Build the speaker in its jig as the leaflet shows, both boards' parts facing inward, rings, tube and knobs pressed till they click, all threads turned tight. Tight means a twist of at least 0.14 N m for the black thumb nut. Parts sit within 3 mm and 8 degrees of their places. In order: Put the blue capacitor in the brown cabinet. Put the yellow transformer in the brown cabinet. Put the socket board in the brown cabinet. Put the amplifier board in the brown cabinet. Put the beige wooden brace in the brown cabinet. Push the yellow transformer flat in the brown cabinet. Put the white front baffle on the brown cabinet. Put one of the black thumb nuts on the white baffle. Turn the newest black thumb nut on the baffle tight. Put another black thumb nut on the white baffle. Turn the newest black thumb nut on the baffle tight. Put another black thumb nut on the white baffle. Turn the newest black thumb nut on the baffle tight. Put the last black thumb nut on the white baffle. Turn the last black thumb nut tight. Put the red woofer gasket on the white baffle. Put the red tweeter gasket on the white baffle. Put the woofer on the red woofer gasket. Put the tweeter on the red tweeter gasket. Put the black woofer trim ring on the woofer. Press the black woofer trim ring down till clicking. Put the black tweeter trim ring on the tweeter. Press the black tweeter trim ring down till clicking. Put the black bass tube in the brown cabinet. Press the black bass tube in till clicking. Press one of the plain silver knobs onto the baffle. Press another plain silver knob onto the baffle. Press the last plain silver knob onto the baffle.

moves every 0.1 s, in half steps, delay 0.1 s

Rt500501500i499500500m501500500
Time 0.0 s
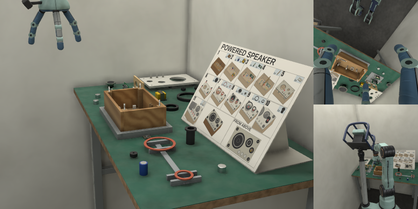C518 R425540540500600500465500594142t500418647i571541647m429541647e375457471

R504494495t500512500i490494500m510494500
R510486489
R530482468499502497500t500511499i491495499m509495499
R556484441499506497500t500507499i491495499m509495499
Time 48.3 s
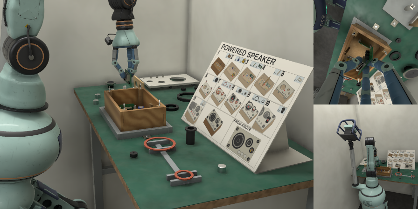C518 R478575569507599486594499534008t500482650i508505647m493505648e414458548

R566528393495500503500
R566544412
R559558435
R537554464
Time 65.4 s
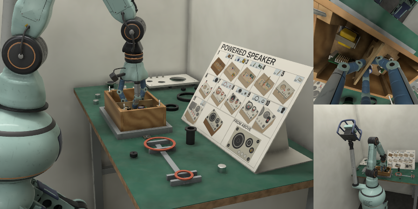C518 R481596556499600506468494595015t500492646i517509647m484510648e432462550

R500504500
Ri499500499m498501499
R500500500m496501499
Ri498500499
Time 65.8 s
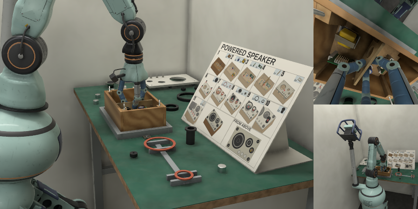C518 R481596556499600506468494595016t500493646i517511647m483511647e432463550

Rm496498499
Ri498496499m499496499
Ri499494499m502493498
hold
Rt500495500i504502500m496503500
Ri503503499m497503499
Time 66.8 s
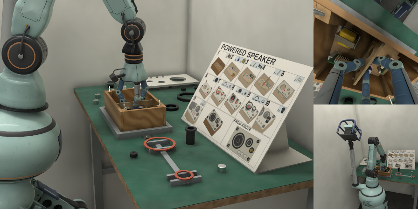C518 R481596556499600506468494595029t500486645i521514646m476515646e432463550

Rt500493502i504500501
hold
Rt500497501
hold
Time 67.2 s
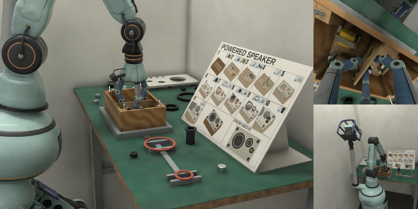C518 R481596556499600506468494595035t500479647i524514647m475514647e432463550

hold
R500484500t500491500i501501500m499500500
R500466500500504500500
R501448496499524502500
R501436490497552503500
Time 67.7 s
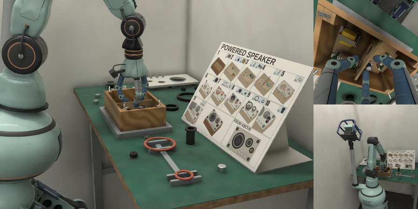C518 R481590556499600506476494597042t500471647i525515647m475514647e426461550

R505442478494578504500
R509458465494594504500
R510476455494602504500
R512486451495604503500
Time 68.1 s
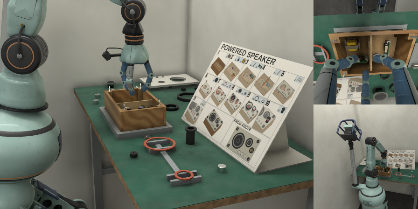C518 R482580550499600504532497595043t500470647i525515647m475514647e419459549

R512492451493606502500
R512496451493604502500
R512500451494606500500
R512502451494606498500
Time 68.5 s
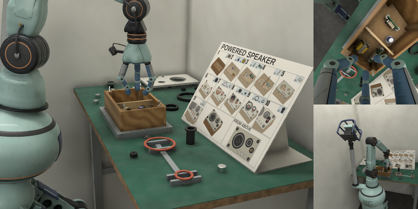C518 R485579539499600500590501543043t500470647i525515647m475514647e420459548

R510506449494604498500
R510510449494602498500
R510520455495592496500
R510528463495580496500
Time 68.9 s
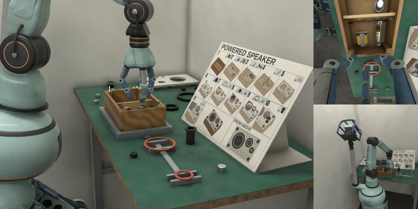C518 R487581527500600496591499460043t500470647i525515647m474514647e426460546

R505528478496554499500
R502520492496530499500
R500510500499514497500
R500504500
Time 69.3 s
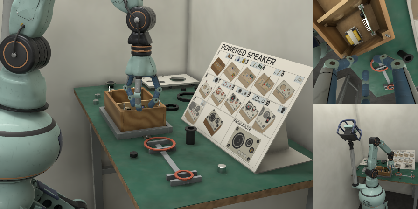C518 R488586524500600495576497436043t500470647i525515647m474514647e430461545

hold
hold
hold
Rt500489501i501500500m499501500
Rt500488502
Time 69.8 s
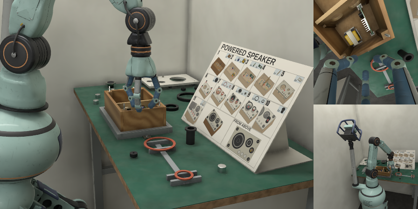C518 R488586524500600495576497436044t500469647i525515647m474515647e430461545

Rt500488502
Rt500488501
Rt500488500
Rt500488500
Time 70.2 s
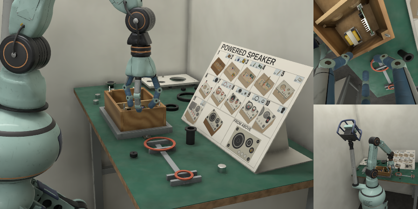C518 R488586524500600495576497436056t500452649i526515647m474515647e430461545

Rt500488499
Rt500488499
Rt500488499
hold
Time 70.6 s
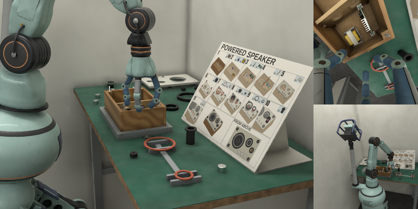C518 R488586524500600495576497436066t500437648i526515647m474515647e430461545

Rt500494500
Rt500495500
R500500500499500502500t500495500
R499504502496500507500t500495499
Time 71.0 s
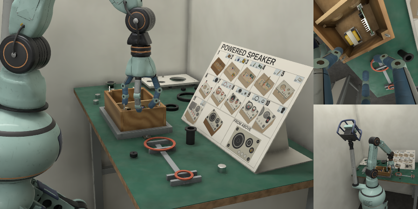C518 R488586524500600495576497436071t500430648i526515647m474515647e430462545

R501512503492502512500t500495499
R503528503488502517500t500495499
R501542503487500519500
R501540503491500514500t500497500
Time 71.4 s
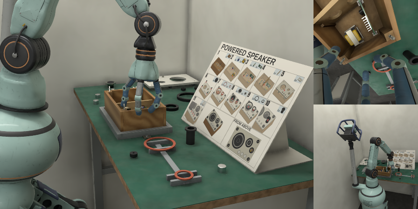C518 R488590524490599488576500435074t500425647i526515647m474515647e436464545

R500528500t500497500
R498516499t500497500
hold
hold
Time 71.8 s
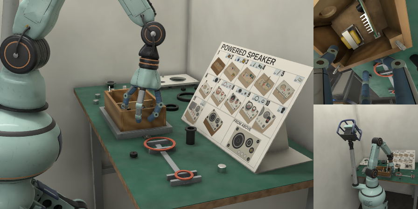C518 R488596524485598486576502435077t500421647i526515647m474515647e443467545

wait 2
R503502499
R503508499
R501510498
R501512498
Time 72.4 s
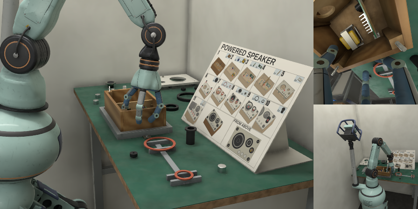C518 R488597524485598486576502435077t500421647i526515647m474515647e444468544

R503512499
R503510499
R500510500
R500512500
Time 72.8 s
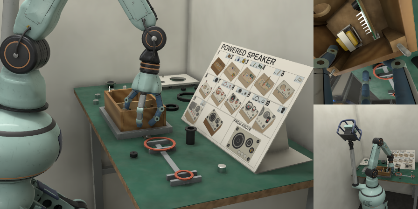C518 R489599524485598486576502435077t500421647i526515647m474515647e446469544

R500512500
R500510500
R500510500
R500510500
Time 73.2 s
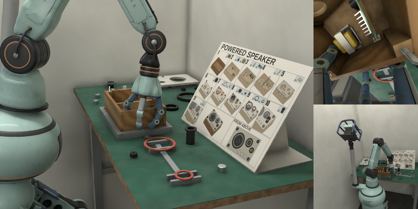C518 R489602524485598486576502435077t500421647i526515647m474515647e447470544

R502506501
R504502501
R504500501
R504500501t500499499
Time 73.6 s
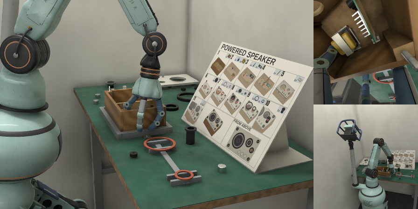C518 R489603524485598486576502435077t500420647i526515647m474515647e449471544

R504500501t500497499
R504500501t500495498
R504500501t500495498
R504502501t500496498
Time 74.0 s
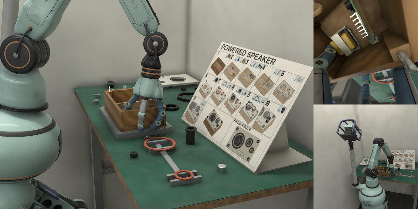C518 R490603524486598486576502435080t500417645i526515647m474515647e449471544

Rt500499500
R504500501t500503501
Rt500507503
Rt500510504
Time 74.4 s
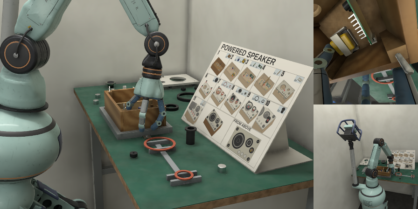C518 R490603524485598486576502435080t500416645i526515647m474515647e450471544

R498500499t500511504
R494500498t500511504
R493498496
R493498496t500503501
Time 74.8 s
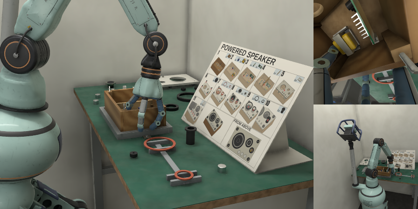C518 R489603524485598486576502435075t500424648i526515647m474515647e449471544

Rt500495498
R498498499t500491496
Rt500490496
R500500500t500496498
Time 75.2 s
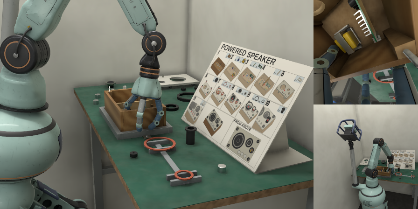C518 R488602524486598486576502435079t500418645i526515647m474515647e448470544

R500498500t500511502i506504500m494504500
R500486500t500527502
R500468500t500526502
R500434500t500521500
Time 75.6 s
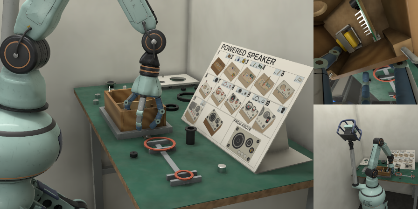C518 R489599524486598486576502435073t500439647i531518647m468519647e445469544

R499408502t500515500m499500500
R497416516500502500500t500512500
R495444536500504500500t500511500
R495466574500508500500t500501499i499499499m502499499
